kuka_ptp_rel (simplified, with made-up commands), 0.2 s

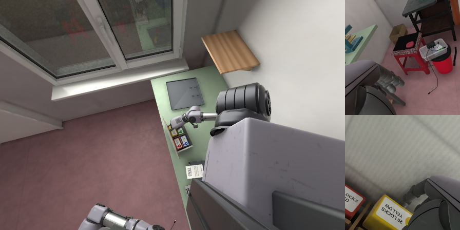R joints -44 23 115 59 -31 -55, 219 -267 67, 17 13 -98, 79 58 21, 17, tips 23 32 125, 24 88 125, 5 40 64, -11 40 66, -27 37 59. L joints 15 5 65 -12 -109 155, 383 390 70, 8 4 -100, 92 -39 6, 96, tips 15 12 123, 26 -105 124, 5 -106 125, -16 -106 122, -40 -102 103. Torso joints 596. Base. Head -74 69. Camera 175 -54 924, 10 -35 -93, -96 -27 0

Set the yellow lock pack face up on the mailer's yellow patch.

R: PTP_REL {A1 0.56, A2 -1.22, A3 0.41, A4 -4.87, A5 -2.39, A6 3.32}
R: GRIP(1.6)
